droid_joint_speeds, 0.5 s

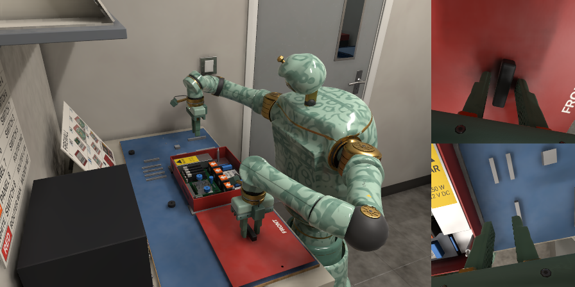R joints 109 67 -73 120 156 -138 -72, 428 -309 128, 0 0 -100, 0 -100 0, 24. L joints 107 54 -88 125 -123 113 -56, 432 216 41, 0 0 -100, -100 -1 0, 32. Torso joints 223. Base. Camera 787 850 703, -32 -83 -46, -93 36 1

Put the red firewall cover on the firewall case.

[0.00, 0.00, 0.00, 0.00, 0.00, 0.00, 0.00, 0.78, 0.00, -0.01, 0.00, 0.00, 0.00, 0.00, 0.01, 1.00, 0.000, 0.000, 0.000, 0.000]
